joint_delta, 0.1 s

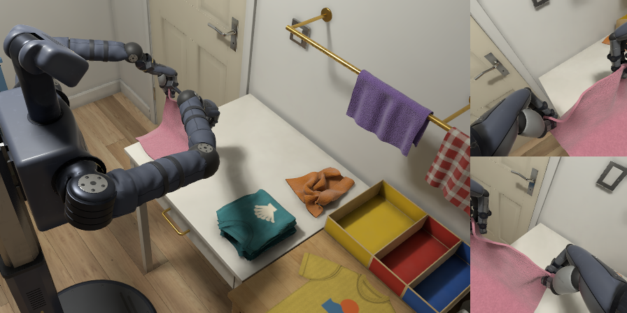R joints 76 -9 -92 64 45 -56 74, 582 222 954, -1 23 -97, 96 27 5, 0, tips 15 39 125, 18 52 126, 3 48 126, -13 47 121, -28 49 109. L joints 42 77 -53 96 76 -39 24, 553 417 953, 6 -23 -97, -100 -3 -5, 0, tips 16 -39 125, 25 -50 126, 4 -48 125, -12 -47 122, -28 -49 109. Torso joints 747. Base. Camera -63 -990 2095, 40 60 -69, 86 -50 6

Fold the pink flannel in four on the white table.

R499507495521480496519501t503525489i501484494m501493496l500500500 L489512499514490520512500t502475490i494514494m500504498l500500500 B500500500
